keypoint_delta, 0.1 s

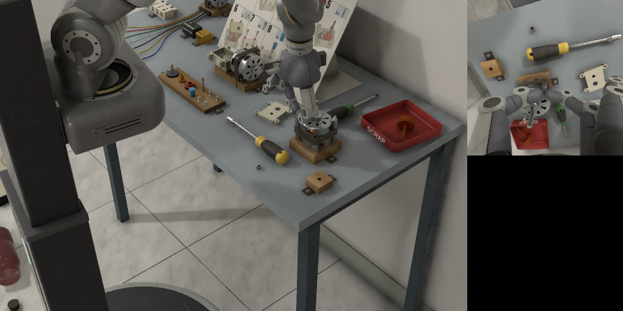R 113 947 1332, 0 100 0, -36 0 93, 3, tips 0 -16 158, 30 118 163, 0 11 160, -30 122 159. Camera 1046, -2 62 78, 100 4 0

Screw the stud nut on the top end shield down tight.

R500500500490500503510500497t500505498i500502498m500494497r500497502
